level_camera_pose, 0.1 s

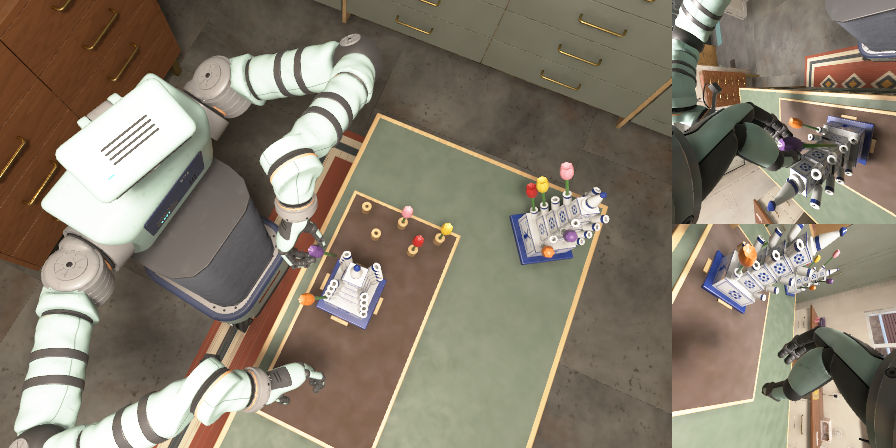R -64 897 -33, 20 91 -36, 88 0 48, 41, tips 12 12 105, 18 66 106, 3 66 105. L -38 833 205, 56 81 -16, 68 -35 64, 18, tips 13 -24 104, 17 -55 105, 4 -54 104. Base. Camera 1102, 0 96 29, 100 0 0
R484724242520591464588500548041t500500500i500500500m500500500 L490708301556581484568465564018t500500500i500500500m500500500 B500500500

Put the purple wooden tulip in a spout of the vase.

L485703291560578483570459559003t501490498i500508498m500503499
